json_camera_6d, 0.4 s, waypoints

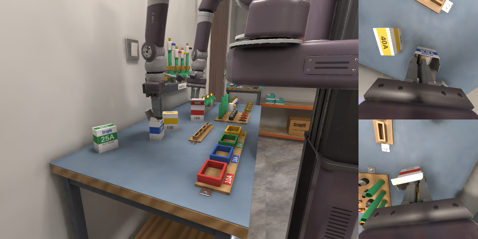R 77 -92 946, -9 96 28, -99 -11 8, 11. L -84 -26 716, 2 93 36, -16 36 -92, 11. Base. Camera 1121, 0 -96 -28
{"right": {"position": [0.077, -0.092, 0.946], "rotation": [-0.113, 0.268, -0.957, -0.990, -0.114, 0.085], "gripper": 0.011}, "left": {"position": [-0.084, -0.026, 0.716], "rotation": [0.987, 0.038, -0.158, -0.161, 0.363, -0.918], "gripper": 0.011}, "base": [0.000, 0.000, 0.000]}

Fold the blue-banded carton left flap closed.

{"right": {"position": [0.095, -0.107, 0.941], "rotation": [-0.113, 0.272, -0.956, -0.994, -0.032, 0.108], "gripper": 0.011}, "left": {"position": [-0.085, -0.036, 0.695], "rotation": [0.986, 0.037, -0.164, -0.168, 0.267, -0.949], "gripper": 0.011}, "base": [0.000, 0.000, 0.000]}
